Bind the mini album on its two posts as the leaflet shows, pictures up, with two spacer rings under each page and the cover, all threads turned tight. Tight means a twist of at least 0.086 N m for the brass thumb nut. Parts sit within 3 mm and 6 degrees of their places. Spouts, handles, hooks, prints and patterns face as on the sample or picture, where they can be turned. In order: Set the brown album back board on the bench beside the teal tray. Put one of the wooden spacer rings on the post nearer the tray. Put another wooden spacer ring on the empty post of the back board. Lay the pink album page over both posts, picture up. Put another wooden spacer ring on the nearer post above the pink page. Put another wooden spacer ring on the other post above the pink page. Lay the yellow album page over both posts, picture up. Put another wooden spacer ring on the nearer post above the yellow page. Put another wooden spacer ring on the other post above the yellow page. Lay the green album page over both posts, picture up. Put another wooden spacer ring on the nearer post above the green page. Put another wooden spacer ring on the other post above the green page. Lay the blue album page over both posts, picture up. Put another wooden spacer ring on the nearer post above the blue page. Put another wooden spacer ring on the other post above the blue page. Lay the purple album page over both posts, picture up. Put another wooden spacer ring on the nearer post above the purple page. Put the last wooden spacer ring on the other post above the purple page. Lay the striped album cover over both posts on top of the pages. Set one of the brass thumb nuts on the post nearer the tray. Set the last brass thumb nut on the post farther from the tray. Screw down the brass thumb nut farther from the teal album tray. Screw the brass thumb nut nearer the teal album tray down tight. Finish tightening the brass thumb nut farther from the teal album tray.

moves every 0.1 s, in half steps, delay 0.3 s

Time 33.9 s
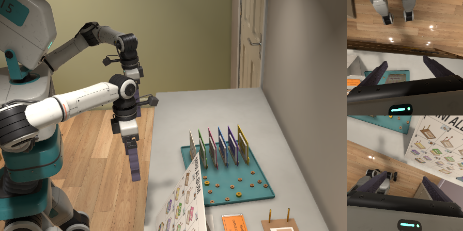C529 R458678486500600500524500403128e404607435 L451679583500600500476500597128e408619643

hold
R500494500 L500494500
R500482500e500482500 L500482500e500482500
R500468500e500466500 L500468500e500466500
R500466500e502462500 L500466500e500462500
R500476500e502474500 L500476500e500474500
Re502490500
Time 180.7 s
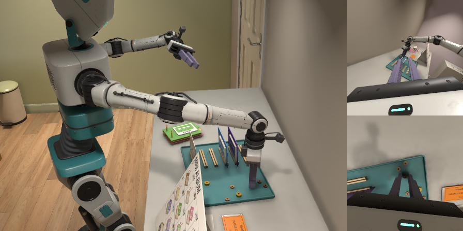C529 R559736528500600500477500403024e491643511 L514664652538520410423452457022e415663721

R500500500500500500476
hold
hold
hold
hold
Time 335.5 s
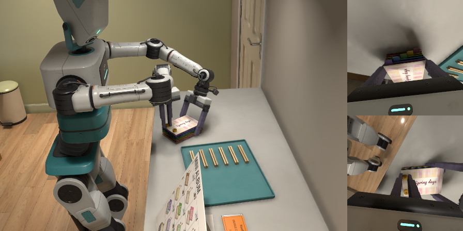C529 R479725624500600500594500535018e479644550 L503737633465590474560500420111e467655691

hold
hold
hold
R500500500500492500500
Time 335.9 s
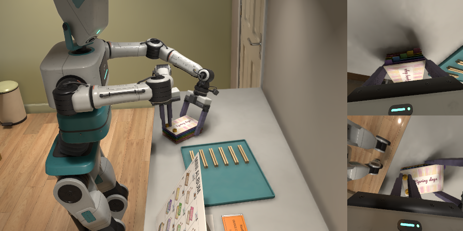C529 R479725624500600500595500531018e479644550 L503737633465590474560500420111e467655691

R500500500500456500500
R500500500500418500500
R500500500500400500500
R500500500500398500500
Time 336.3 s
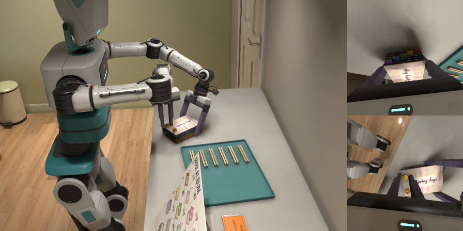C529 R479725624500600500593500538029e479644550 L503737633465590474560500420111e467655691

R500500500500398500500
R500500500500396500500
R500500500500396500500
R500500500500396500500
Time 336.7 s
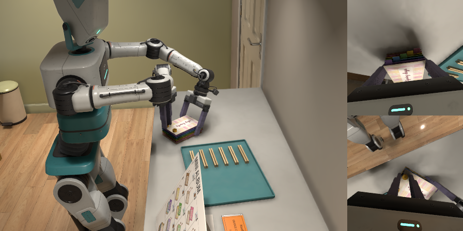C529 R479725624500600500543500590029e479644550 L503737633465590474560500420111e467655691

R500500500500396500500
R500500500500398500500
R498500501500398500500
R498500501500396500500e500494500
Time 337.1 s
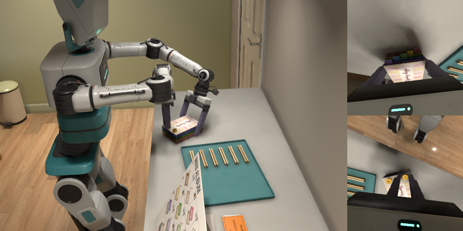C529 R479725624500600500466500594029e479644550 L503737633465590474560500420111e467655691

R500500500500396500500
R500500500500396500500
R500502500500398500500
R500500500500398500500
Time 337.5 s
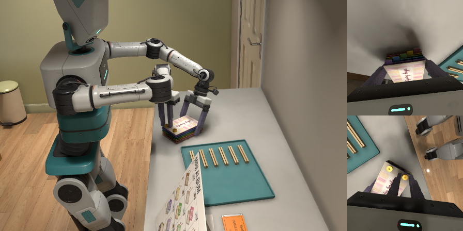C529 R479725624500600500409500542029e479644551 L503737633465590474560500420111e467655691

R500500500500396500500
R500500500500396500500
R500500500498398501500
R500500500498398501500
